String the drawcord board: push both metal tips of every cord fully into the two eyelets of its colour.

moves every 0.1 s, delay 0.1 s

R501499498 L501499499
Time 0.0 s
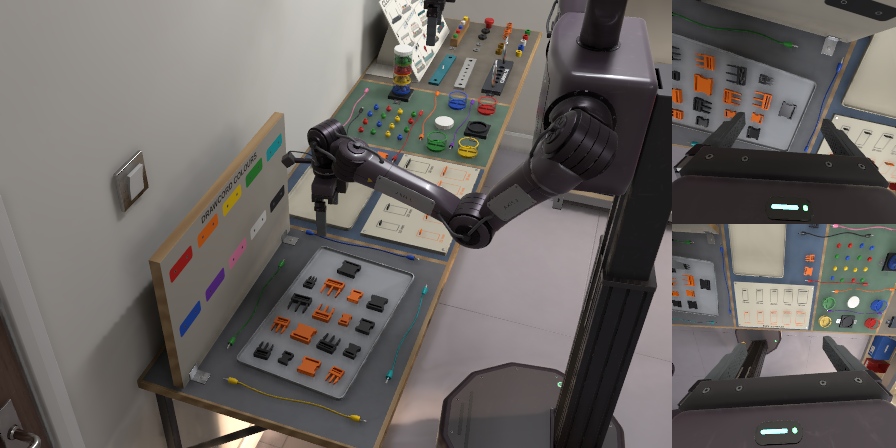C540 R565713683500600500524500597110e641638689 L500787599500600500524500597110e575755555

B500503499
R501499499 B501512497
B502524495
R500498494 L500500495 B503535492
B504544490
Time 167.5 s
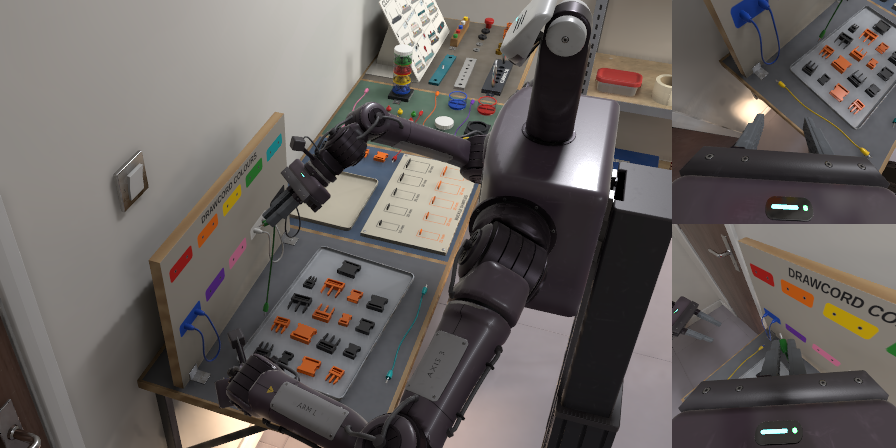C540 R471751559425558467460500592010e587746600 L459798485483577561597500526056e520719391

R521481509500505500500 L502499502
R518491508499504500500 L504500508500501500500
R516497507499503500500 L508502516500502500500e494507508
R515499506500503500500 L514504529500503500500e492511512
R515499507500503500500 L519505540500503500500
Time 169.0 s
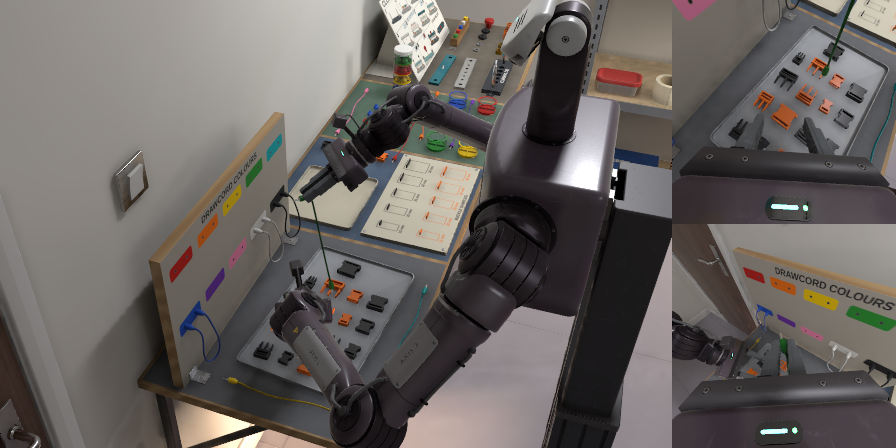C540 R487746565422558477472500596010e602744604 L487807544495576565600500507056e512744427

L515504530
L510502518500502500500
L505500508
L502499502
hold
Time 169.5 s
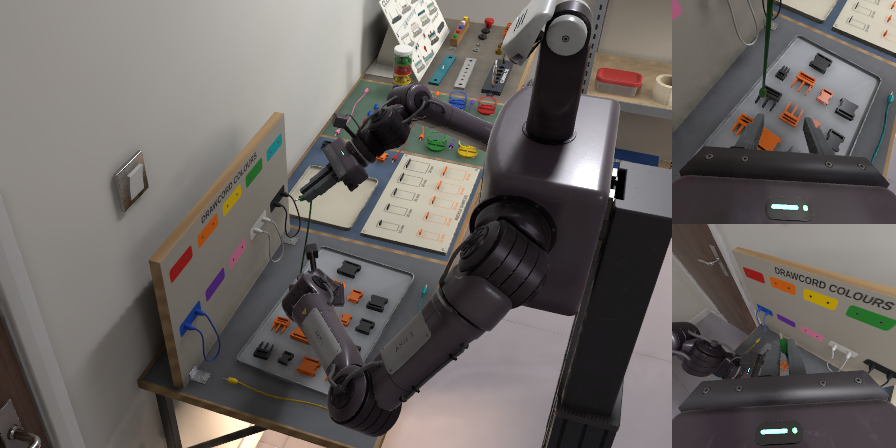C540 R487746565422558476472500596010e602744604 L492808554497576565600501504056e512746435

hold
hold
hold
hold
R500499498 L500499498
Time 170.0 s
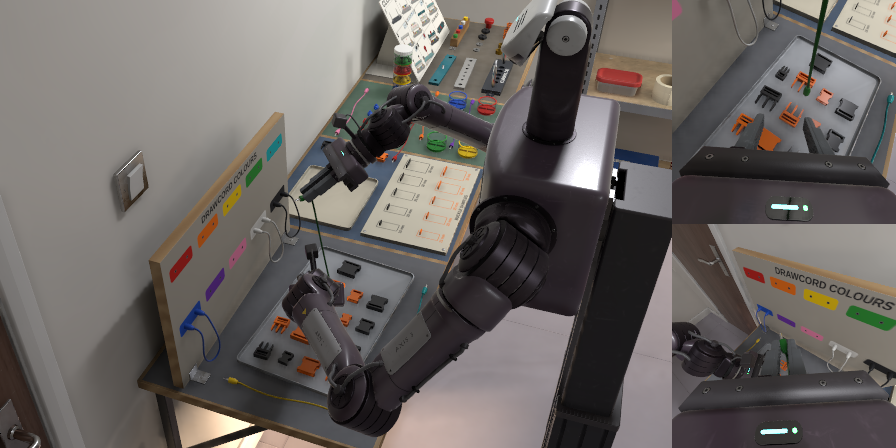C540 R487746565422558476472500596010e602744604 L492808554497575566600500504056e512746435

hold
hold
hold
hold
hold
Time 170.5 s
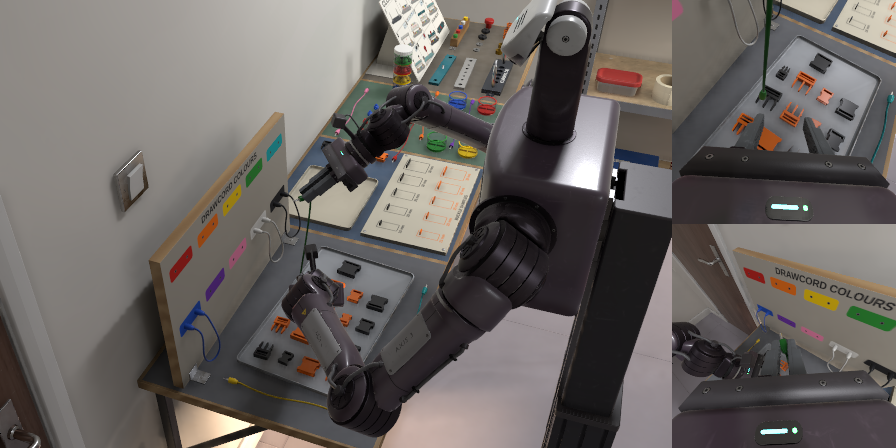C540 R487746565422558476472500596010e602744604 L492808554497575566600500504056e512746435

hold
hold
hold
hold
hold
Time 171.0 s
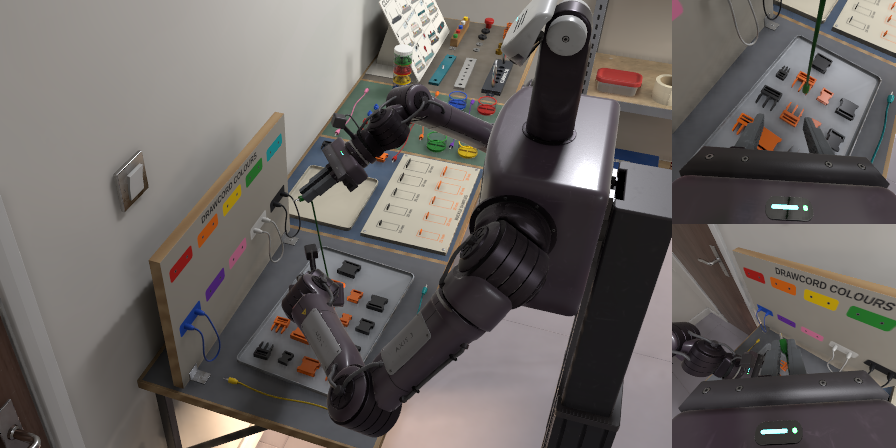C540 R487746565422558476472500596010e602744604 L492808554497575566600500504056e512746435

hold
hold
hold
hold
hold
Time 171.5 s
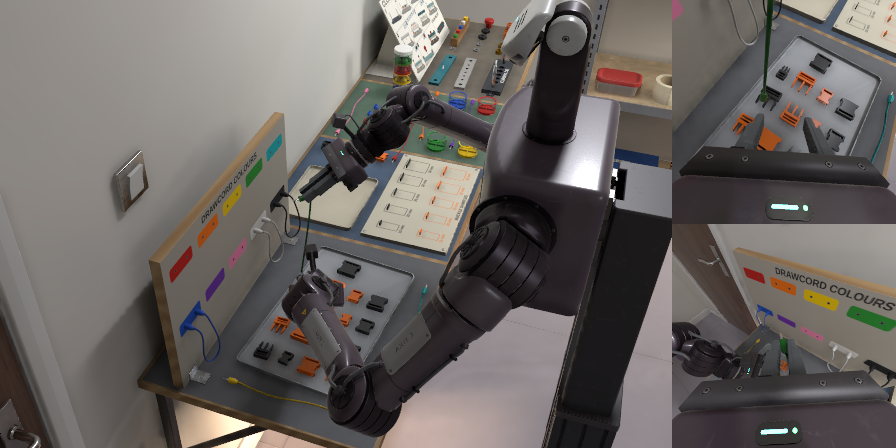C540 R487746565422558476472500596010e602744604 L492808554497575566600500504056e512746435

hold
hold
hold
hold
hold
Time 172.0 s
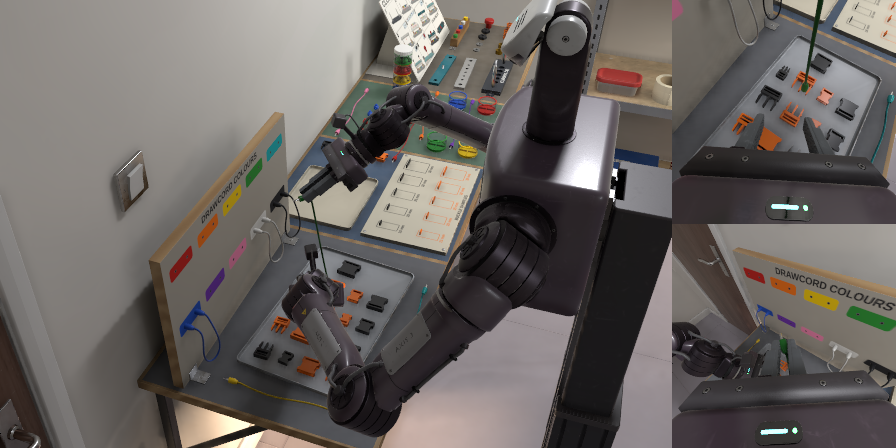C540 R487746565422558476472500596010e602744604 L492808554497575566600500504056e512746435

hold
hold
hold
hold
hold
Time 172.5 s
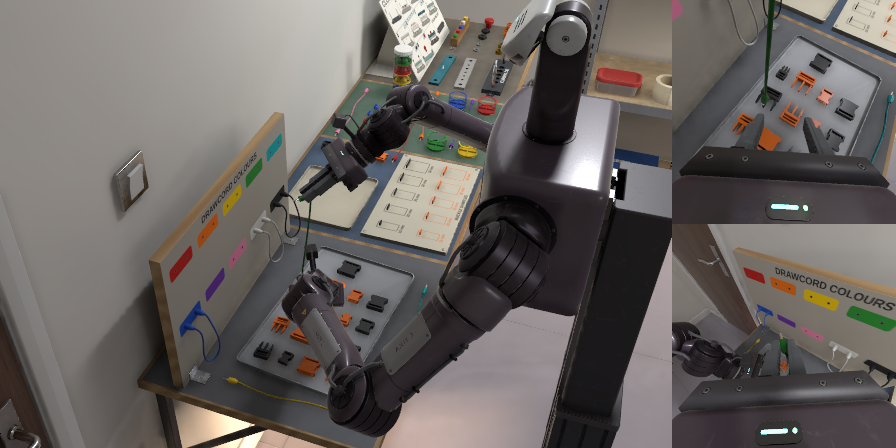C540 R487746565422558476472500596010e602744604 L492808554497575566600500504056e512746435

hold
hold
hold
hold
hold
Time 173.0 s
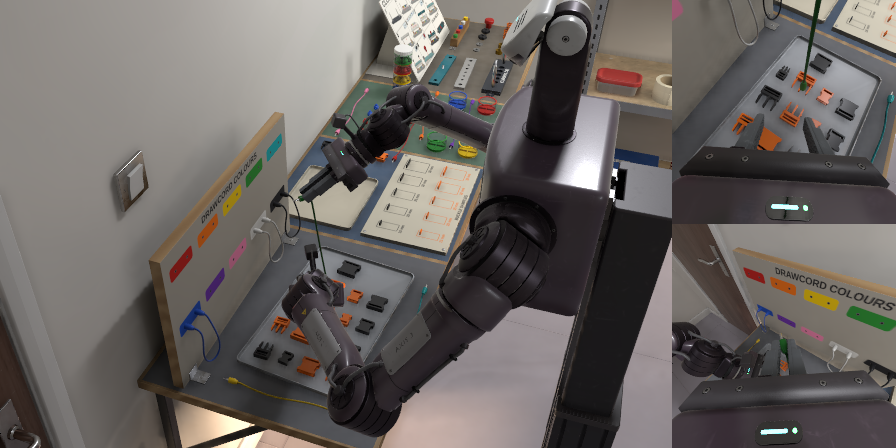C540 R487746565422558476472500596010e602744604 L492808554497575566600500504056e512746435

hold
hold
hold
hold
hold
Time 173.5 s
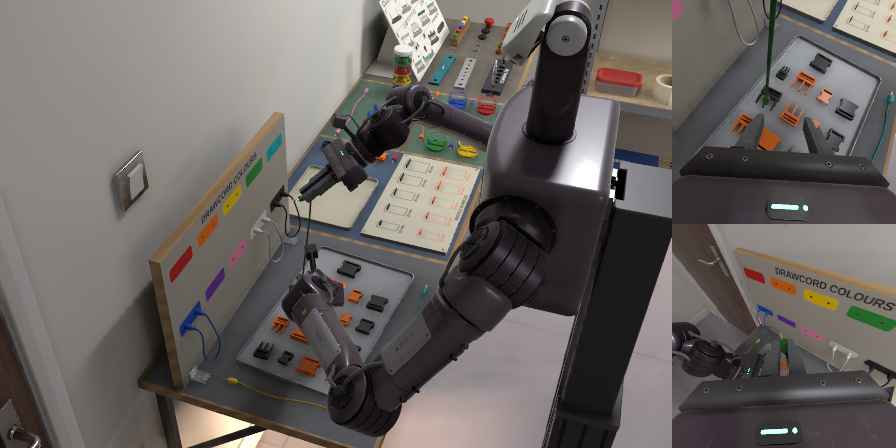C540 R487746565422558476472500596010e602744604 L492808554497575566600500504056e512746435

hold
hold
hold
hold
hold
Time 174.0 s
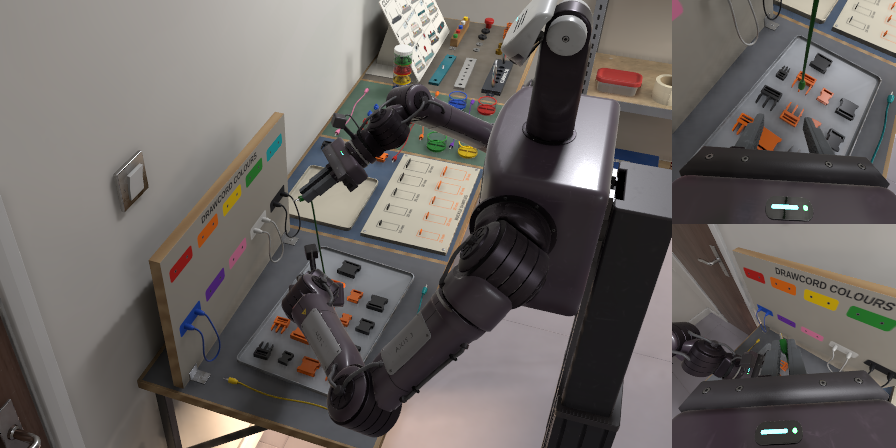C540 R487746565422558476472500596010e602744604 L492808554497575566600500504056e512746435

hold
hold
hold
hold
hold
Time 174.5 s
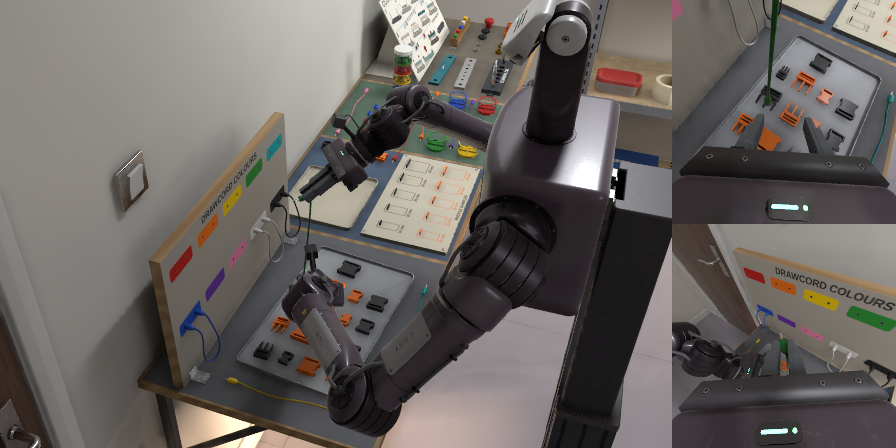C540 R487746565422558476472500596010e602744604 L492808554497575566600500504056e512746435

hold
hold
hold
hold
hold
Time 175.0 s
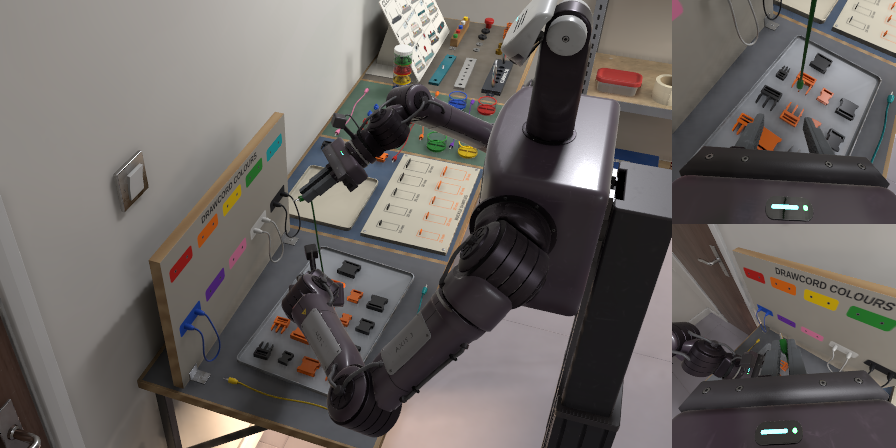C540 R487746565422558476472500596010e602744604 L492808554497575566600500504056e512746435

hold
hold
hold
hold
hold
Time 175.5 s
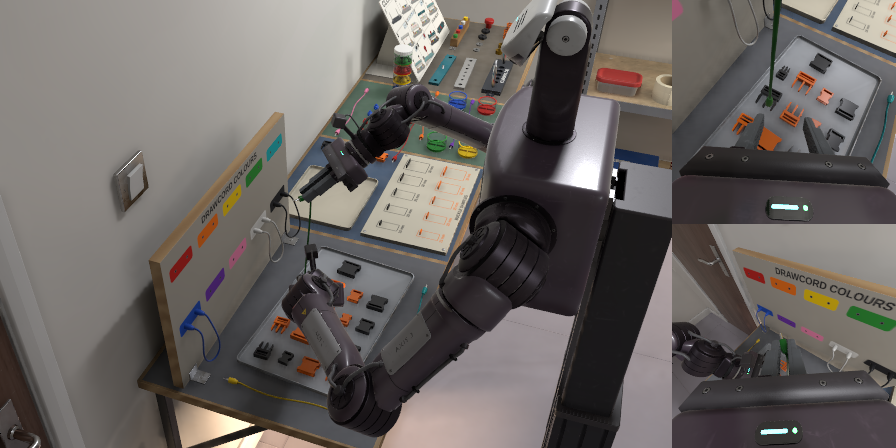C540 R487746565422558476472500596010e602744604 L492808554497575566600500504056e512746435

hold
hold
hold
hold
hold
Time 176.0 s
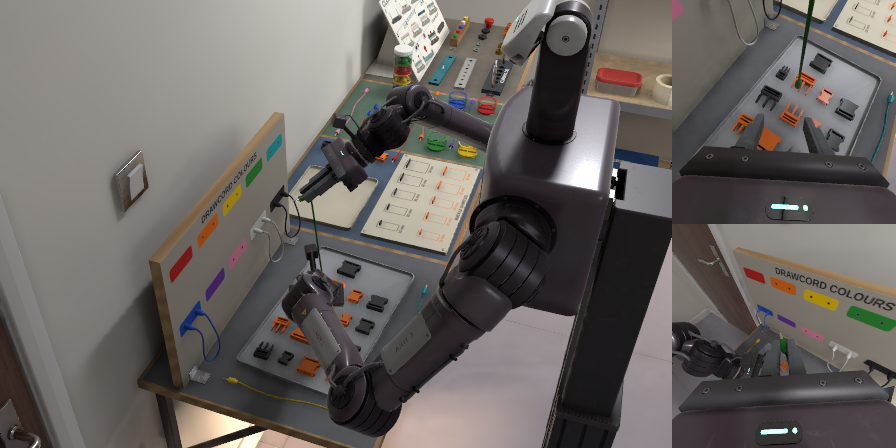C540 R487746565422558476472500596010e602744604 L492808554497575566600500504056e512746435

hold
hold
hold
hold
hold
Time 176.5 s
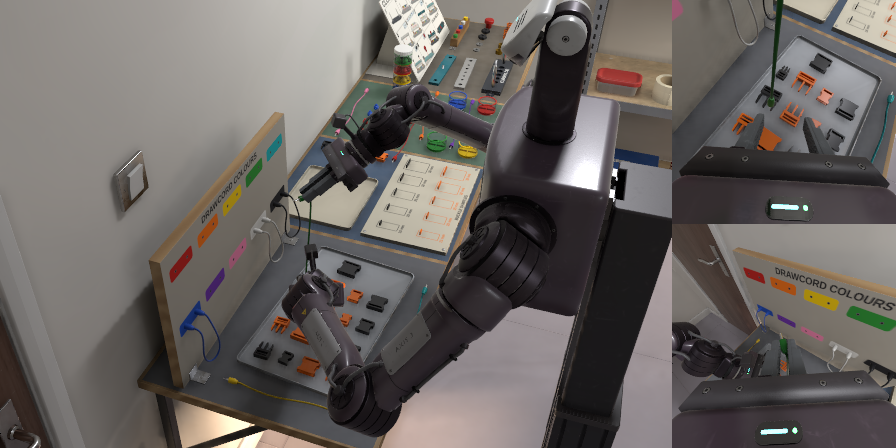C540 R487746565422558476472500596010e602744604 L492808554497575566600500504056e512746435

hold
hold
hold
hold
hold
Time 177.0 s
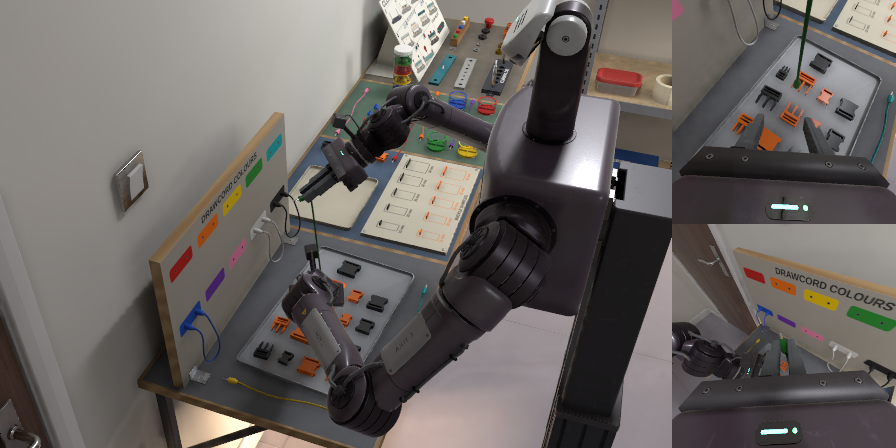C540 R487746565422558476472500596010e602744604 L492808554497575566600500504056e512746435

hold
hold
hold
hold
hold
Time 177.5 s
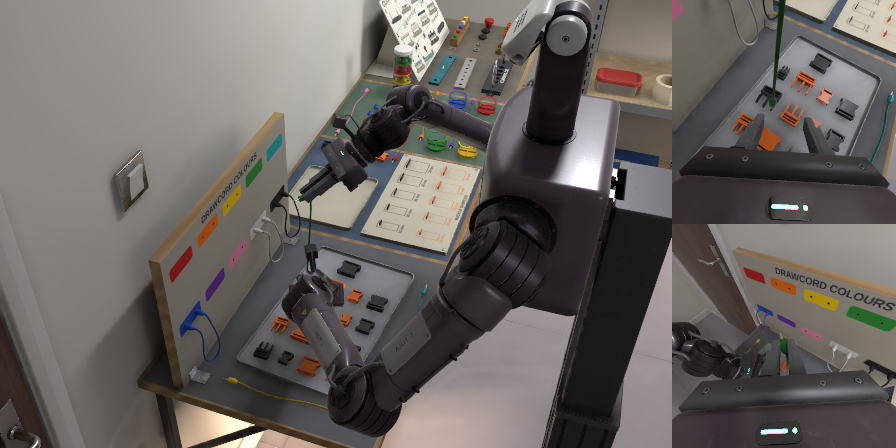C540 R487746565422558476472500596010e602744604 L492808554497575566600500504056e512746435

hold
hold
hold
hold
hold
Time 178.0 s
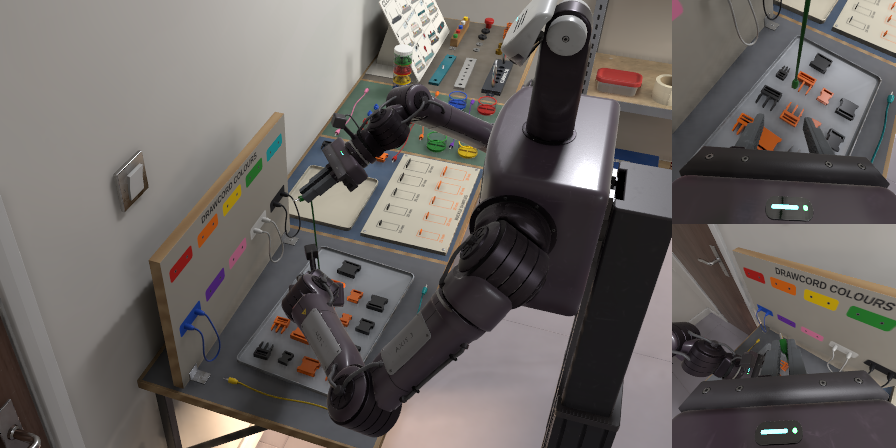C540 R487746565422558476472500596010e602744604 L492808554497575566600500504056e512746435

hold
hold
hold
hold
hold
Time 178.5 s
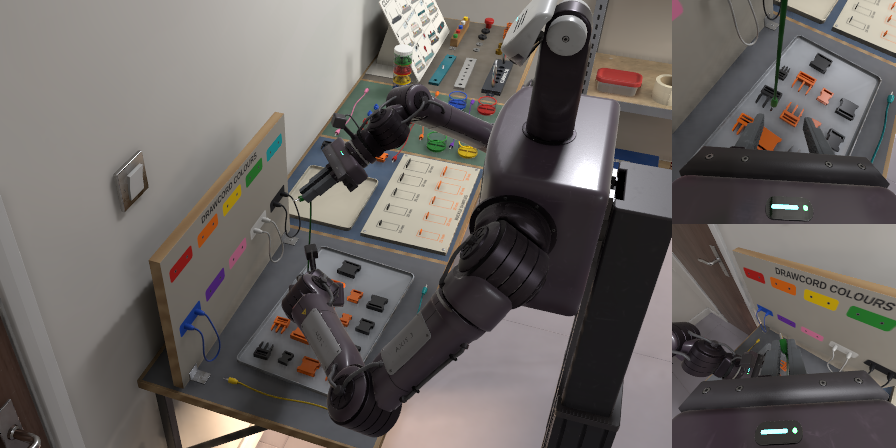C540 R487746565422558476472500596010e602744604 L492808554497575566600500504056e512746435

hold
hold
hold
hold
hold
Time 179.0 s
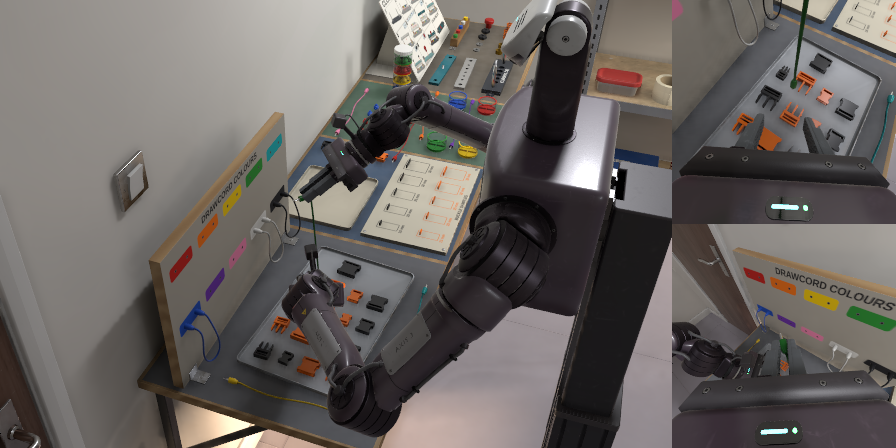C540 R487746565422558476472500596010e602744604 L492808554497575566600500504056e512746435

hold
hold
hold
hold
hold
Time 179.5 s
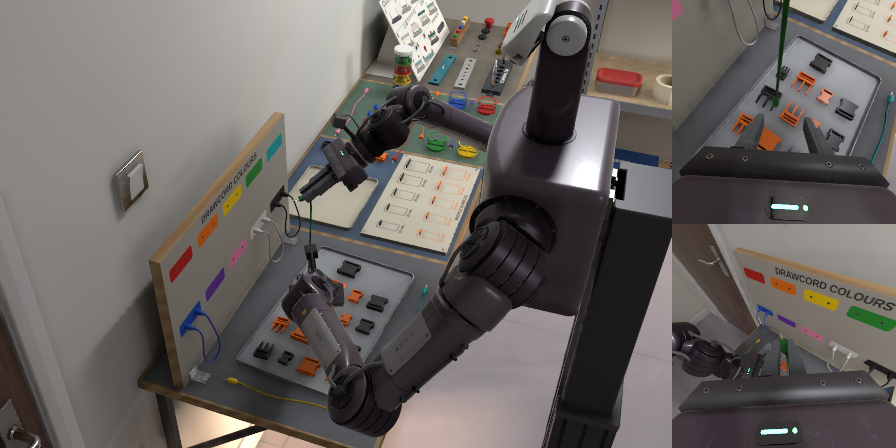C540 R487746565422558476472500596010e602744604 L492808554497575566600500504056e512746435

hold
hold
hold
hold
hold
